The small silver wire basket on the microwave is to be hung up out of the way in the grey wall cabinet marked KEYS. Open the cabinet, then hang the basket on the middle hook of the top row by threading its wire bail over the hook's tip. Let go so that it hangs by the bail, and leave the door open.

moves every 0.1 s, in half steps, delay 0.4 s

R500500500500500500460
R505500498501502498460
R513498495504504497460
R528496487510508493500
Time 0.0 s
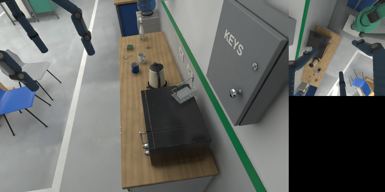C547 R449548323507600504472505404128e399535217

R544494481514514489500
R561494473518520486460
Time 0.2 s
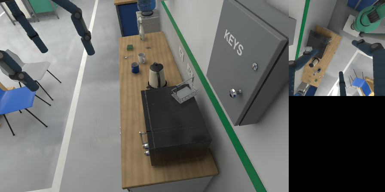C547 R449548323507600504472505404128e399535217

R571494471521522483460
R580494471525524481462
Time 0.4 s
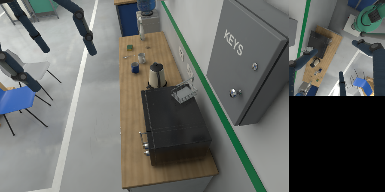C547 R450548322508600505470507405125e399535216

R582494470525524481500
R585498473523524480500
